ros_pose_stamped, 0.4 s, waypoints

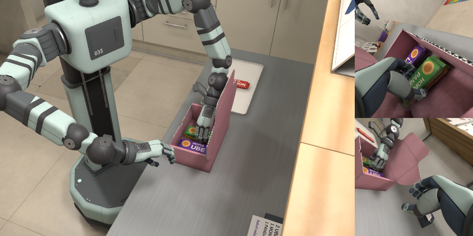R 600 -134 987, 16 40 -90, 33 84 43, 30, tips 13 18 104, 18 60 105, 3 60 105, -10 61 102. L 511 122 851, 0 0 -100, -41 91 0, 44, tips 12 -11 105, 18 -67 105, 3 -67 105, -11 -67 102. Base. Camera 1127 -528 1779, -55 47 -69, 66 75 -1
right_pose: {position: {x: 0.5996, y: -0.1340, z: 0.9874}, orientation: {x: 0.184, y: 0.958, z: 0.217, w: 0.044}}
right_gripper: {position: 0.0295}
right_thumb: {thumb_x: 0.0129, thumb_y: 0.0184, thumb_z: 0.1043}
right_index: {index_x: 0.0177, index_y: 0.0605, index_z: 0.1053}
right_middle: {middle_x: 0.0033, middle_y: 0.0605, middle_z: 0.1050}
right_ring: {ring_x: -0.0104, ring_y: 0.0612, ring_z: 0.1023}
left_pose: {position: {x: 0.5108, y: 0.1222, z: 0.8507}, orientation: {x: -0.211, y: 0.977, z: -0.002, w: 0.000}}
left_gripper: {position: 0.0436}
left_thumb: {thumb_x: 0.0124, thumb_y: -0.0107, thumb_z: 0.1045}
left_index: {index_x: 0.0184, index_y: -0.0670, index_z: 0.1054}
left_middle: {middle_x: 0.0034, middle_y: -0.0668, middle_z: 0.1055}
left_ring: {ring_x: -0.0107, ring_y: -0.0668, ring_z: 0.1023}
base: {forward: 0.0000, left: 0.0000, turn_left: 0.000}

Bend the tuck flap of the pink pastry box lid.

right_pose: {position: {x: 0.5993, y: -0.1342, z: 0.9878}, orientation: {x: 0.184, y: 0.958, z: 0.217, w: 0.044}}
right_gripper: {position: 0.0296}
right_thumb: {thumb_x: 0.0131, thumb_y: 0.0181, thumb_z: 0.1043}
right_index: {index_x: 0.0176, index_y: 0.0609, index_z: 0.1054}
right_middle: {middle_x: 0.0034, middle_y: 0.0602, middle_z: 0.1052}
left_pose: {position: {x: 0.5040, y: 0.1217, z: 0.9168}, orientation: {x: -0.211, y: 0.978, z: -0.002, w: 0.001}}
left_gripper: {position: 0.0522}
left_thumb: {thumb_x: 0.0124, thumb_y: -0.0070, thumb_z: 0.1045}
left_index: {index_x: 0.0174, index_y: -0.0713, index_z: 0.1054}
left_middle: {middle_x: 0.0034, middle_y: -0.0716, middle_z: 0.1055}
left_ring: {ring_x: -0.0107, ring_y: -0.0724, ring_z: 0.1023}
base: {forward: 0.0001, left: -0.0001, turn_left: 0.000}
